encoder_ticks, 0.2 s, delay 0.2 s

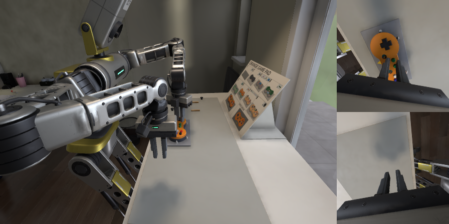R joints 112 79 -110 138 -86 88 -31, 292 -277 122, 0 0 -100, -100 1 0, 17. L joints 101 22 -108 115 -86 73 -30, 345 37 75, 0 0 -100, 86 -51 0, 18. Torso joints 383. Base. Camera 375 -712 470, -10 90 -43, 99 8 -7
3321,2947,799,3615,1069,3050,1690,17,3199,2293,819,3354,1067,2881,1712,18,383,0,0,2048

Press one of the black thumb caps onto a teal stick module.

3319,2947,798,3615,1067,3049,1690,17,3232,2448,789,3472,1051,2882,1673,32,384,0,0,2048
